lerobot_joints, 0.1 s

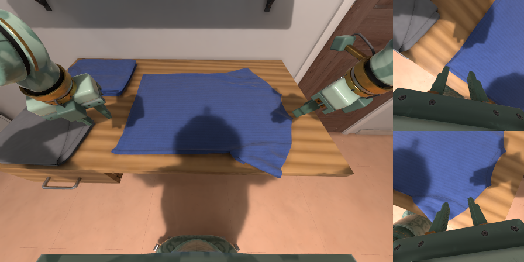R joints 144 74 -120 129 -114 83 -3, 485 -295 930, 35 14 -93, 54 -84 8, 39. L joints 107 64 -78 134 123 -120 -45, 459 262 925, 29 7 -95, 42 -91 6, 39. Torso joints 188. Base. Head 0 54. Camera 210 0 1209, 58 0 -81, 0 -100 0
{"right_j1.pos": 144.2, "right_j2.pos": 73.8, "right_j3.pos": -120.2, "right_j4.pos": 129.0, "right_j5.pos": -113.7, "right_j6.pos": 83.4, "right_j7.pos": -3.1, "right_grip.pos": 35, "left_j1.pos": 107.1, "left_j2.pos": 63.6, "left_j3.pos": -77.9, "left_j4.pos": 134.4, "left_j5.pos": 123.2, "left_j6.pos": -119.8, "left_j7.pos": -44.9, "left_grip.pos": 36, "t1.pos": 187.5, "forward.pos": 0.0, "left.pos": 0.0, "turn_left.pos": 0.0, "pan.pos": 0.0, "tilt.pos": 54.3}

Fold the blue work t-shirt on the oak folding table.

{"right_j1.pos": 142.9, "right_j2.pos": 73.5, "right_j3.pos": -121.3, "right_j4.pos": 129.9, "right_j5.pos": -113.1, "right_j6.pos": 83.6, "right_j7.pos": -10.4, "right_grip.pos": 35, "left_j1.pos": 106.5, "left_j2.pos": 63.1, "left_j3.pos": -80.3, "left_j4.pos": 133.5, "left_j5.pos": 122.8, "left_j6.pos": -118.9, "left_j7.pos": -36.7, "left_grip.pos": 36, "t1.pos": 187.5, "forward.pos": -0.1, "left.pos": 0.0, "turn_left.pos": 0.0, "pan.pos": 0.0, "tilt.pos": 54.2}
